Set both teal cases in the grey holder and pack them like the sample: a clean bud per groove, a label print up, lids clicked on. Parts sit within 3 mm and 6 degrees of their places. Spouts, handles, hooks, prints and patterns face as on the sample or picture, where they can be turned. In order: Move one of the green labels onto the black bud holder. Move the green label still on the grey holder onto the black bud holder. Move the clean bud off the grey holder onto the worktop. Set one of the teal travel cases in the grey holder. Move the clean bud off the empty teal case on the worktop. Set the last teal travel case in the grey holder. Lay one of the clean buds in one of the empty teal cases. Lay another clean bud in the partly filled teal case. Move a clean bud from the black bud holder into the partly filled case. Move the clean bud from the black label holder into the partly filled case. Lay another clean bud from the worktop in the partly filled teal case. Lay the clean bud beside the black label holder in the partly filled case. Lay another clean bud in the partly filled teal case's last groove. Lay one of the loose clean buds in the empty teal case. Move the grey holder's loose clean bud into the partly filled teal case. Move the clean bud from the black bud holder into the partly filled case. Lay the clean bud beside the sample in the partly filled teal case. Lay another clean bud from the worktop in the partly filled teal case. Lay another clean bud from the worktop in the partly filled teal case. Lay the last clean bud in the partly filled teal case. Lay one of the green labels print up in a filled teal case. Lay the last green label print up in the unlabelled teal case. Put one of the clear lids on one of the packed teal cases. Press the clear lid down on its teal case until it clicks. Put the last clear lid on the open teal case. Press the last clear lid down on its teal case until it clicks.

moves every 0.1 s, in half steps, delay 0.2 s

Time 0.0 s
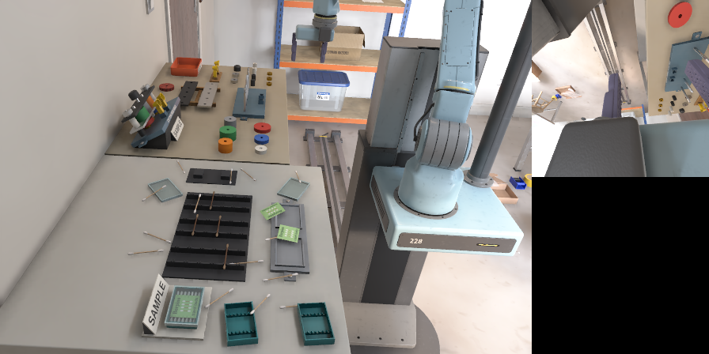C533 R548598563500600500400500502072e625532540

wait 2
R499500497 B500500499
R497500497500498500500 B500500497
R495500496 B500500496
R495500496500498500500 B500500495
R494500493500498500500 B500500493
R495500491500496500500 B500500492
R493500490500496500500 B500500491
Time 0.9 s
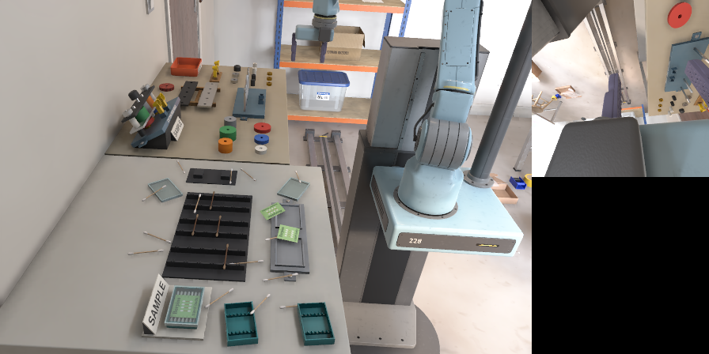C533 R548598563500600500400500501072e625532540

R491500490500496500500 B500500490
R490500489500496500500 B500500488
R490500487500496500500 B500500487
R489500486500494500500 B500500486
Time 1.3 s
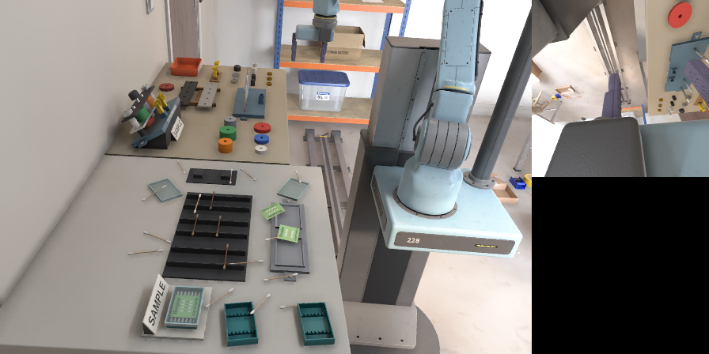C533 R548598563500600500400500501072e625532539

R488500484500494500500 B500500485
R488500484500494500500 B500500484
R488500484500494500500 B500500483
R486500483500492500500 B500500482
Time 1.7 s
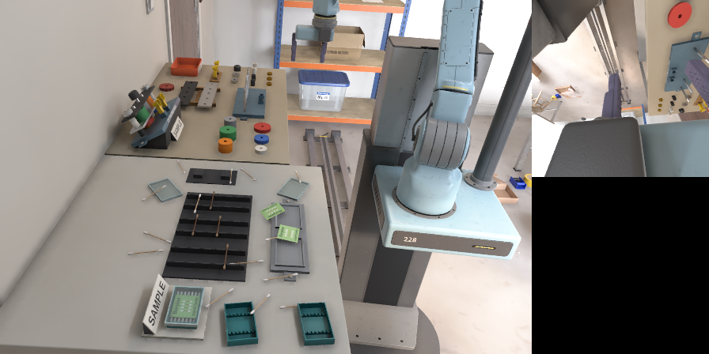C533 R548598563500600500400500502072e625532539

R485500480500492500500 B500500482
R485500480500492500500 B500500481
R485500480500492500500 B500500480
R483500479500492500500 B500500479
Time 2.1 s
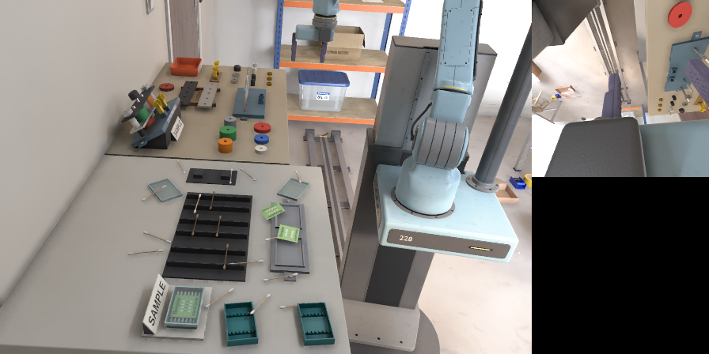C533 R548598563500600500400500501072e625532539

R482500477500492500500 B500500478
R482500477500492500500 B500500477
R482500477500490500500 B500500477
R482500477500490500500 B500500477
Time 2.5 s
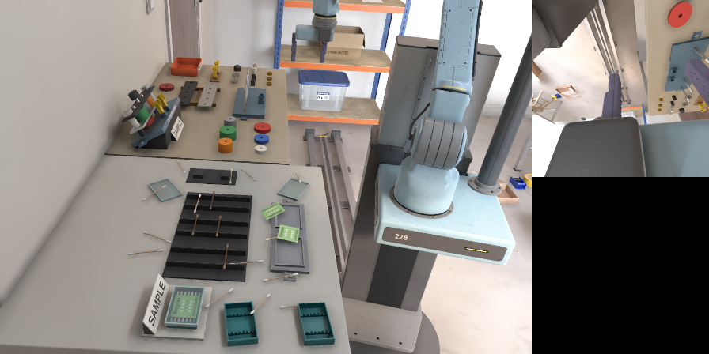C533 R548598563500600500400500502072e625532539

R482500477500492500500 B500500477
R482500477500490500500 B500500476
R481500474500490500500 B500500475
R481500474499490502500 B500500475
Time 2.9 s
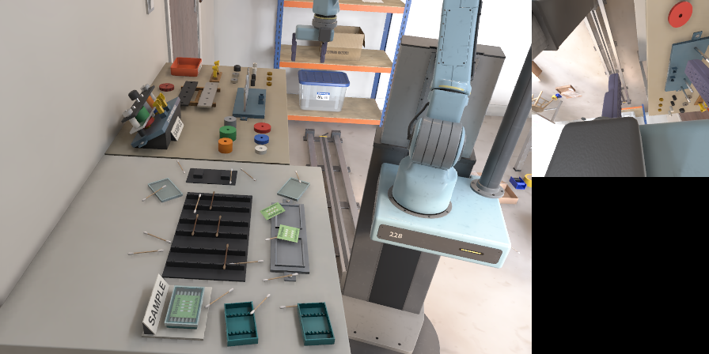C533 R548598563500600500400500502072e625532539

R481500474500490500500 B500500476
R482500477500490500500 B500500476
R480500476500490500500 B500500475
R480500476500490500500 B500500475
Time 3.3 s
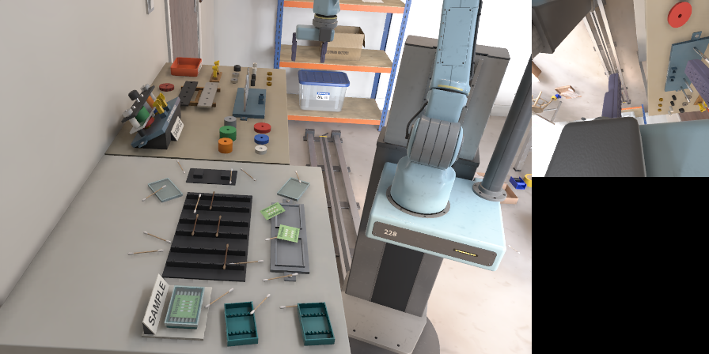C533 R549598563500600500400500501072e625531538

R480500476500492500500 B500500476
R481500474500492500500 B500500476
R483500475500490500500 B500500476
R482500477500490500500 B500500476
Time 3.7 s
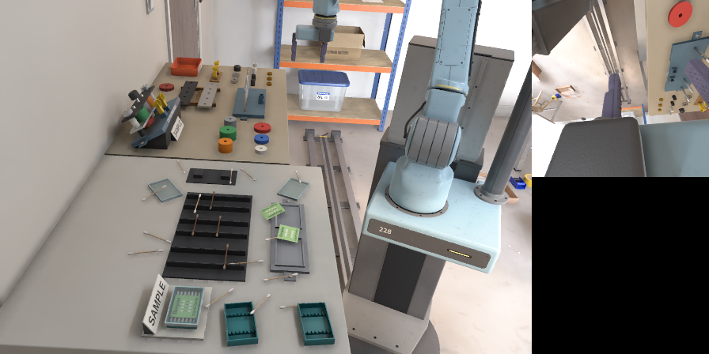C533 R549598563500600500400500502072e625531538

R481500478500490500500 B500500477
R482500477500492500500 B500500478
R484500477500492500500 B500500478
R483500479500492500500 B500500478
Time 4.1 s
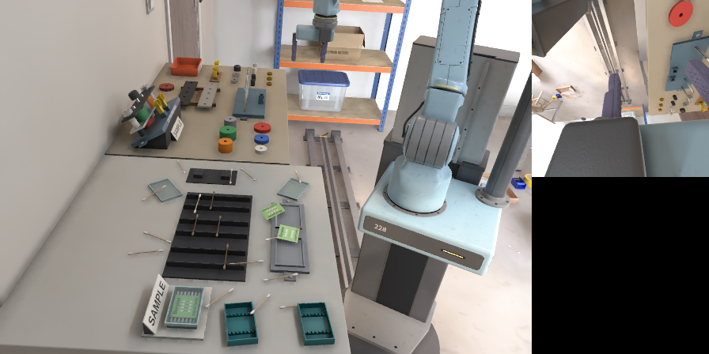C533 R549598563500600500400500501072e624531538

R483500479500492500500 B500500479
R485500480500492500500 B500500481
R485500480500492500500 B500500481
R486500483500492500500 B500500482
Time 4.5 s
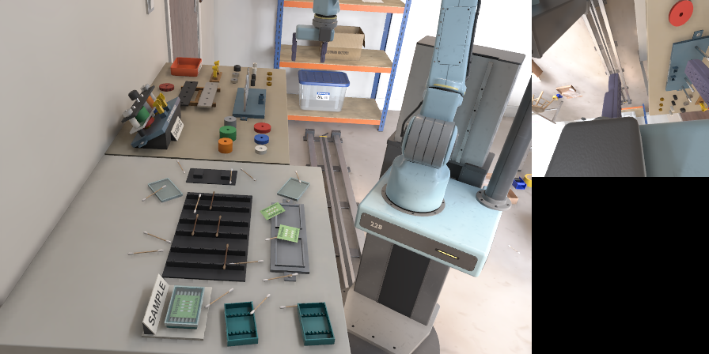C533 R549598563500600500400500502072e624531538

R486500483500494500500 B500500483
R488500484499494502500 B500500484
R487500485499494502500 B500500484
R490500487500494500500 B500500486
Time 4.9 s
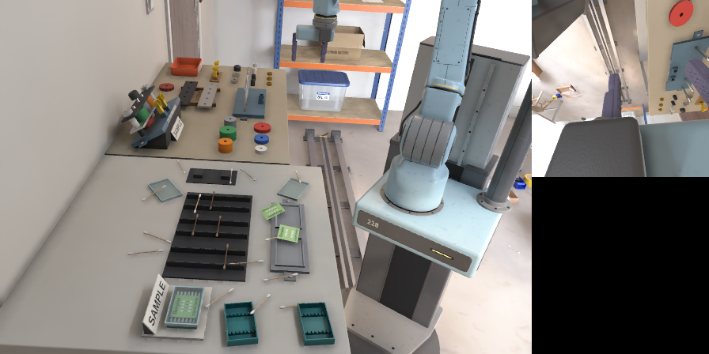C533 R549598563500600500400500502072e625531538

R490500487 B500500487
R490500487500496500500 B500500488
R491500490498494499500 B500500489
R493500490 B500500491
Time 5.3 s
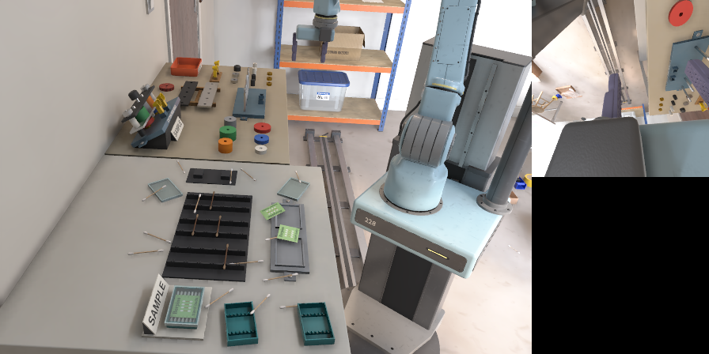C533 R549598564500600500400500503072e625530538

R492500492500498500500 B500500492
R494500493 B500500493
R495500496500498500500 B500500494
R497500497 B500500496
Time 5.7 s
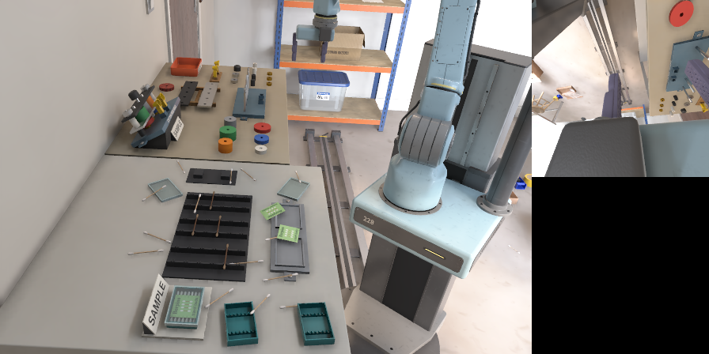C533 R549598564500600500400500503072e624530538

R497500497500498500500 B500500497
hold
hold
hold
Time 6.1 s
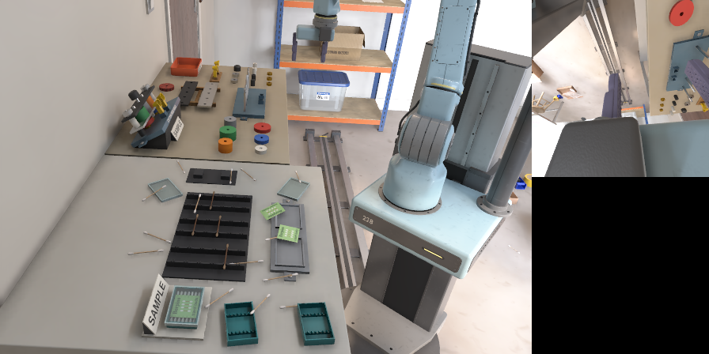C533 R549598564500600500400500502072e624530538

R491500491500502500480
R479500482503506499500
R464500469505510498500
R453500453507516499500
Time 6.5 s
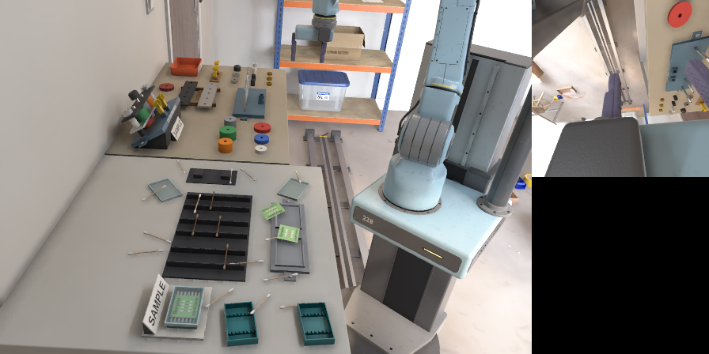C533 R547598562500600500400500504063e622530537

R445500436508520497500
R443500422508522497500
R448500411509522495500
R459500405509522495500
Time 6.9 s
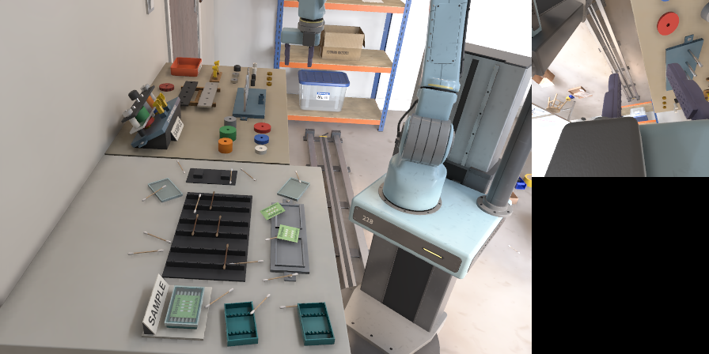C533 R535598548503600506402502519052e611526531

R465498401509522495500
R470498399509524495500
R478500396509524495500
R485500395507524494500
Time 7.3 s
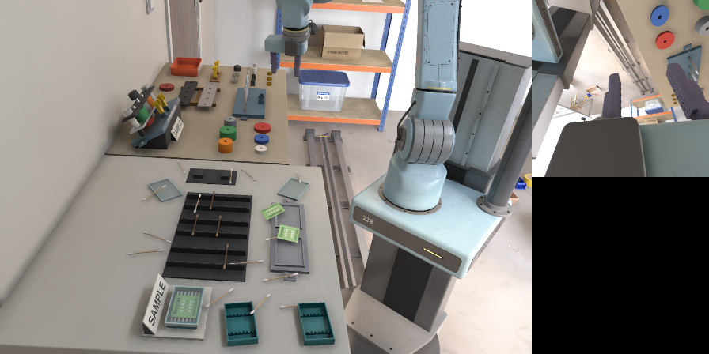C533 R527598527509599511407504536052e600523520

R494500396507524494500
R498502396507522494500
R507506391505524494500
R509512397506524492500
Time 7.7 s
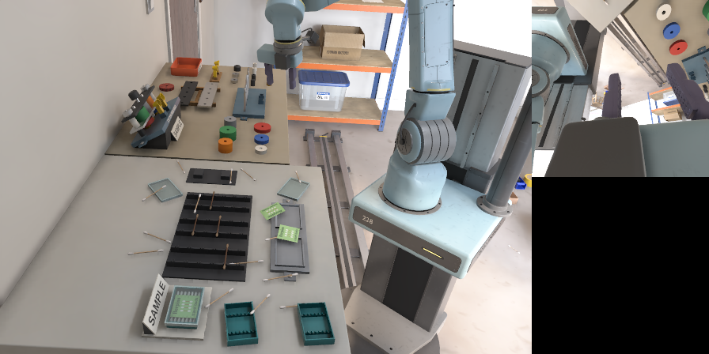C533 R525598504516598515415506552052e592523514

R508522398506524492500e442512492
R503530399504524491500e427520496
R494540405504522491500e401538515
R483552411504524491500e386550511
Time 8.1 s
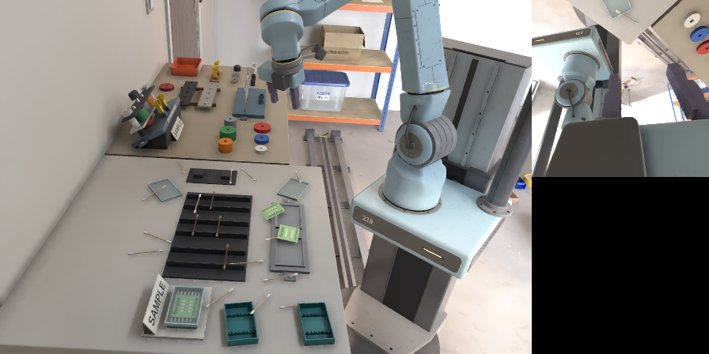C533 R526602481525596516426508567052e579525512

R479564419503524493500
R483574425503524493500
R486584439502524490500
R488594453502524490500
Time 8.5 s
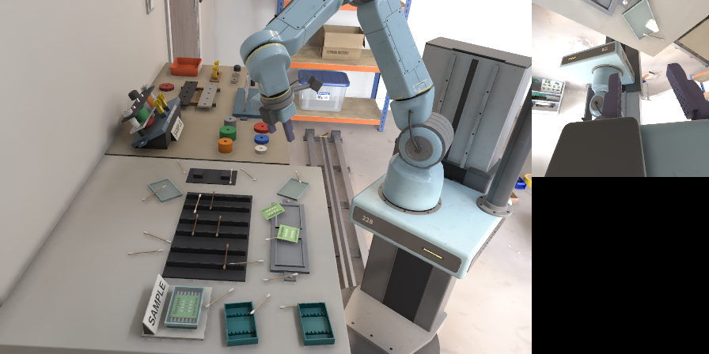C533 R523616463534593514440510579052e556537512

R493592466501522492500
R495588476501520492500
R498578486501518494500e453544492
R499564493500516496500
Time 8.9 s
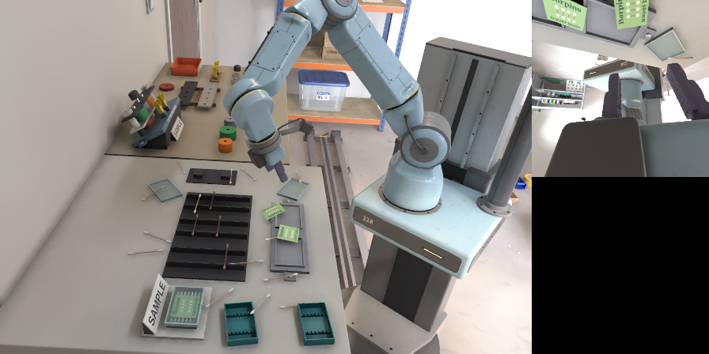C533 R521636455543590509454512588052e539550509

R501542498501510498500
R500528500501506498500
R501514498
hold
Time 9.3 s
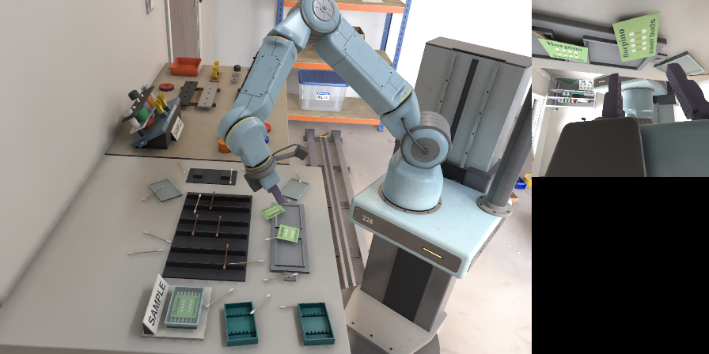C533 R521647454546589506463513592052e533556509

R499498502500500500500
hold
R500502500
R501512498
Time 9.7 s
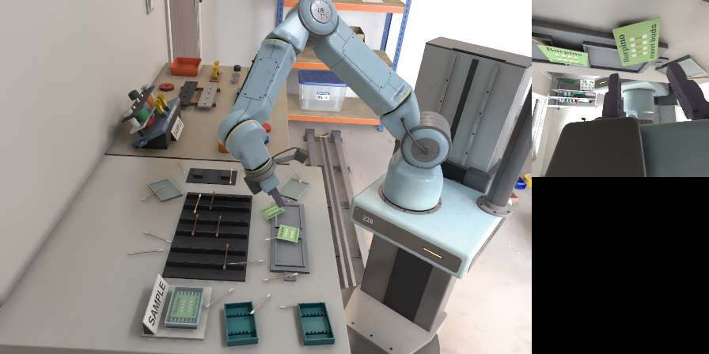C533 R521647454546589506463513592052e533556509

R502522496500498500500
R502526496
R503526499
R502518501
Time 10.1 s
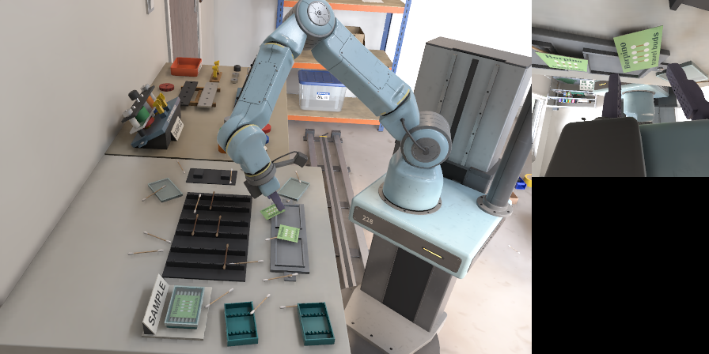C533 R521651453546589506462513592052e531559508

R500510500
R500506500
hold
hold
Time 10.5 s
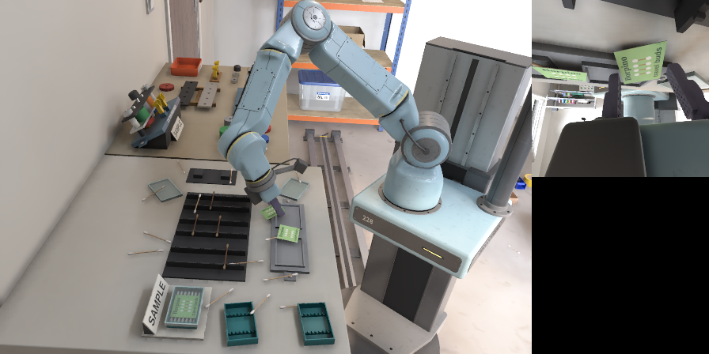C533 R521654453546589506462513592052e529560508

hold
R500500500500500500492
hold
hold
hold
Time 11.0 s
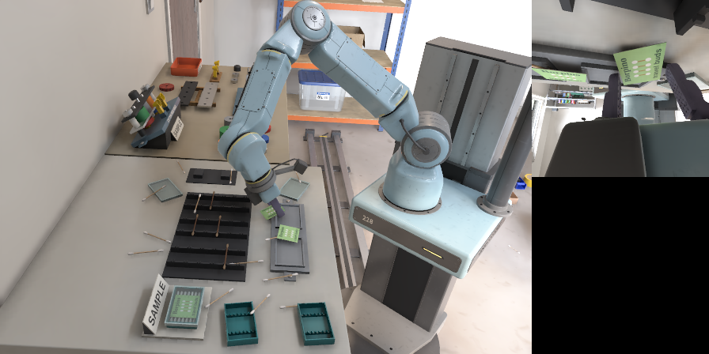C533 R521654454546589507462513592045e529560508

R501494498500504500500
R499482497499514502500
R494474499499534506500
R481472503500554509500
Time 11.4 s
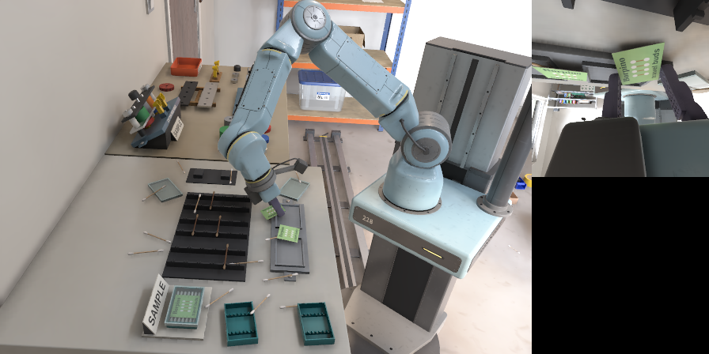C533 R521652453546589504466513593045e530559509

R470474504502566510500
R463482505504570511500e533468515
R457490507506572511500
R457494509507570510500
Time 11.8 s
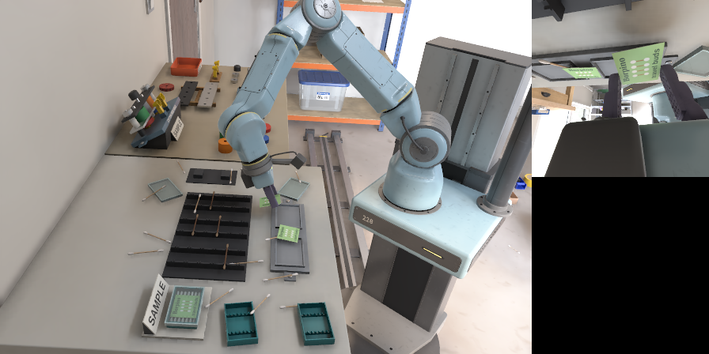C533 R515647454537592487511510599045e537553513

R454496510508572508500e517488512
R457498509509570509500e512490508
R456500511510570507500e509492504
R458502512511570505500e505496502
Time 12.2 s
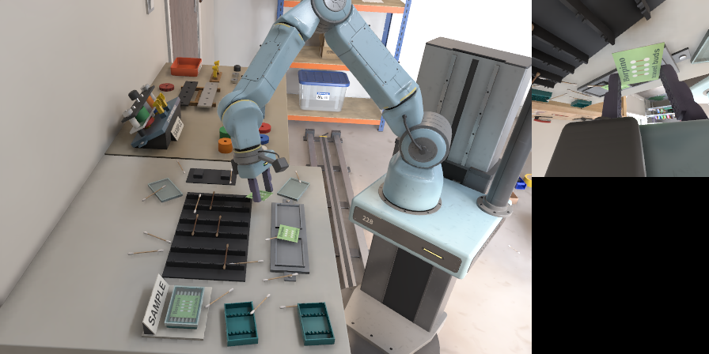C533 R506646456520595477560506580045e541549515

R457504514512570503500e498502504
R457504514513570501500e494506504
R462510512511570500500e488512501
R465520511512572499500e485516500
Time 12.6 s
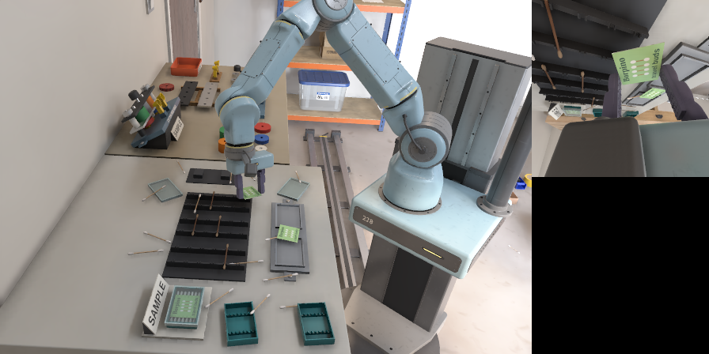C533 R496647459506598479592502539045e541549515

R474524508510558498500e481518498
R489526504504532500500e484516502
R499520502502512501500
hold
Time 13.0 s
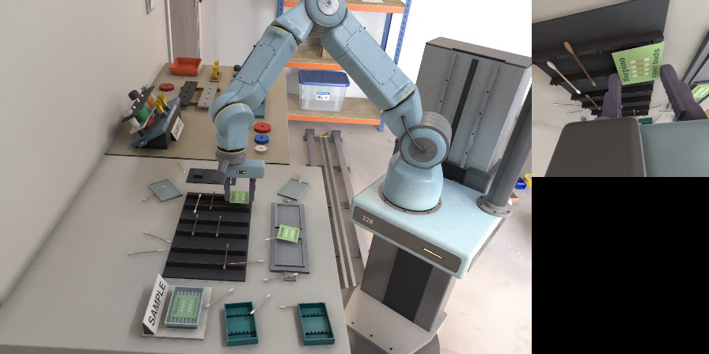C533 R491652461500599485600500499045e537553515

hold
hold
hold
R500500500500500500507
hold
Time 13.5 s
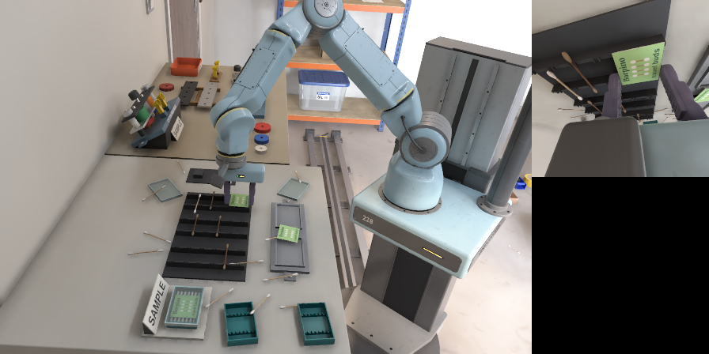C533 R491653461499599485600500498045e537554515

hold
hold
R500498500
R498486499
R502476496500502500500
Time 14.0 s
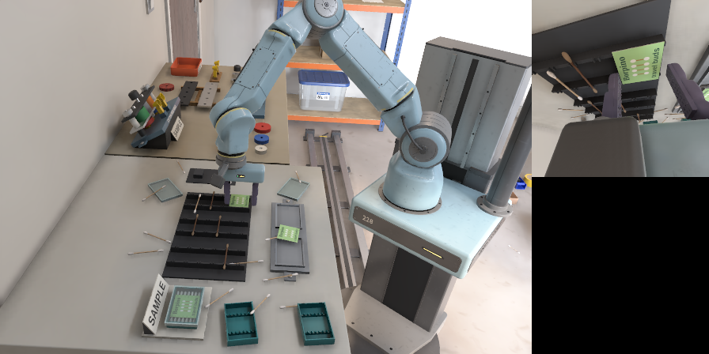C533 R491653461499599485600500498052e537553515

R521474483504504502500
R541476466506508505500
R562486449508510506500
R572496442508510506500
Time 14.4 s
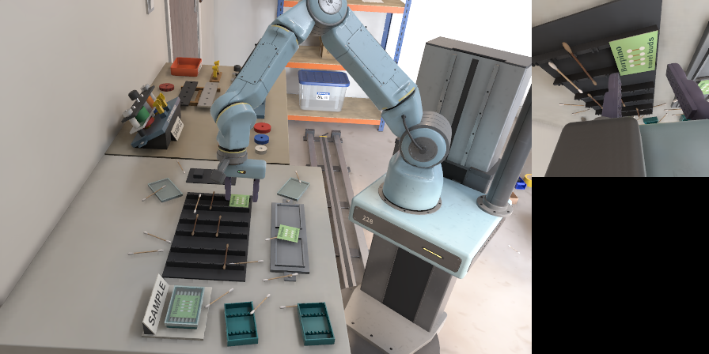C533 R494648458498599487600501495052e541548511

R574500441508510506500
R571500444506510505500
R557500455505508502500
R544500465505506502500
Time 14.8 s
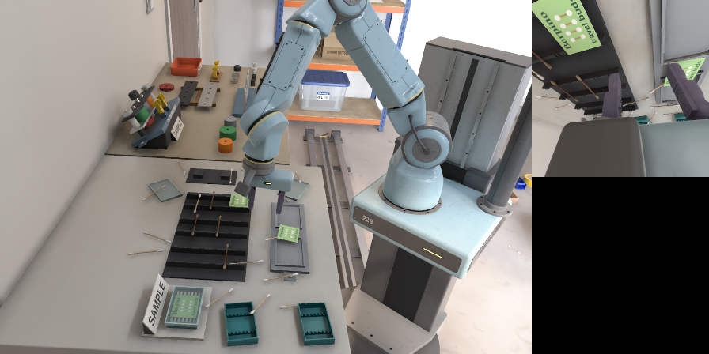C533 R509647446493600493599507488052e548540497

R531500474504504502500
R521500483502504501500
hold
hold
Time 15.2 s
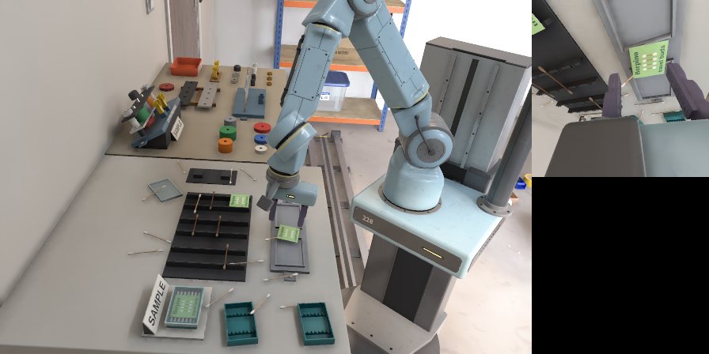C533 R518647439491600497598509484052e551538490

hold
hold
R501514498500498500500
R503526497
